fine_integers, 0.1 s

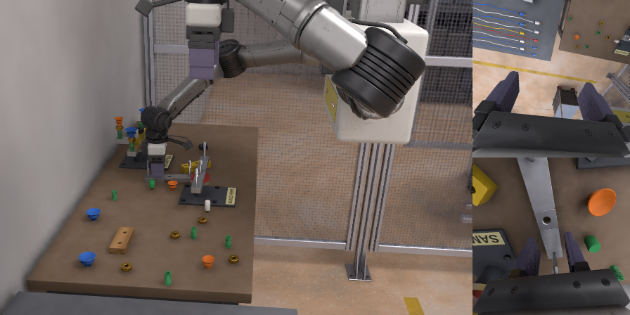R 586 -181 888, 0 0 -100, -12 99 0, 41. L 380 440 1387, 0 0 -100, 0 -100 0, 94. Base. Camera 299 1301 1592, 2 -92 -40, -100 -4 4
58628,-18081,88785,1831,-31320,-61,4093,38015,43977,138680,-31409,-7,-4,9400,0,0,0

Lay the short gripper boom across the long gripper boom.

58626,-18081,87385,1822,-31341,-61,4093,38015,43966,138677,-31413,-7,-8,9400,0,1,0
